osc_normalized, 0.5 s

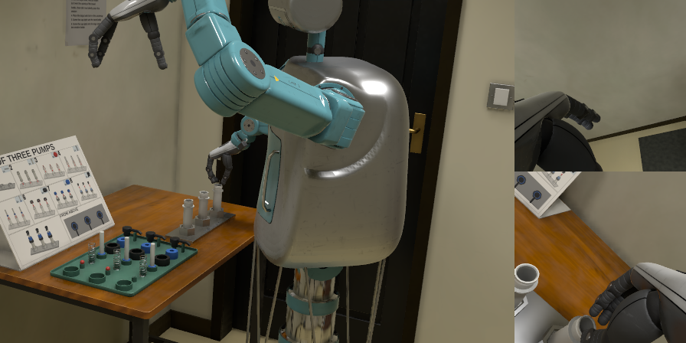R 192 -671 132, 0 0 -100, 87 -49 0, 17, tips 15 31 124, 21 63 125, 4 62 125. L 433 224 605, 0 0 -100, -100 0 0, 96, tips 15 12 123, 21 -106 124, 4 -106 125. Base. Camera 357 1535 761, -13 -96 -26, -99 11 7

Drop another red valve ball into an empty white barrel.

[0.228, 0.353, 0.111, 0.000, 0.000, 0.000, 0.59, 0.000, -0.014, 0.000, 0.000, 0.004, 0.000, 0.000, 0.012, 0.006, 0.000, 0.000, 0.000, 0.000, 0.000, 0.000, -1.00, 0.000, 0.000, 0.000, 0.000, 0.000, 0.000, 0.000, 0.000, 0.000, 0.000, 0.000, 0.000]
